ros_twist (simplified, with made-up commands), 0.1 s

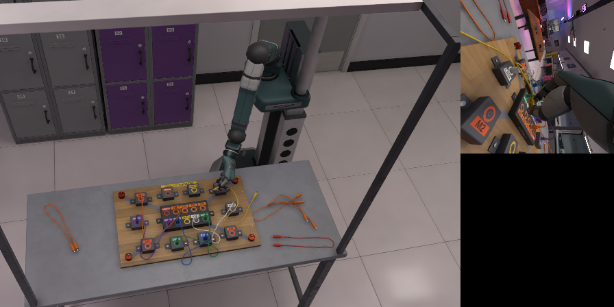R 408 524 110, 57 16 -80, 0 98 20, 1, tips 15 35 124, 16 57 125, 7 44 65. Base. Camera 830 1697 1846, -23 -60 -77, -96 25 10

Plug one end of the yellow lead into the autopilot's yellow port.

twist: {linear: {x: 0.052, y: 0.046, z: 0.038}, angular: {x: 0.26, y: 0.50, z: -0.40}}
gripper: {position: 0.000}
thumb: {thumb_x: 0.000, thumb_y: 0.000, thumb_z: 0.000}
index: {index_x: 0.000, index_y: 0.000, index_z: 0.000}
middle: {middle_x: 0.000, middle_y: 0.000, middle_z: 0.000}
cmd_vel: {linear: {x: 0.000, y: 0.000}, angular: {z: 0.00}}
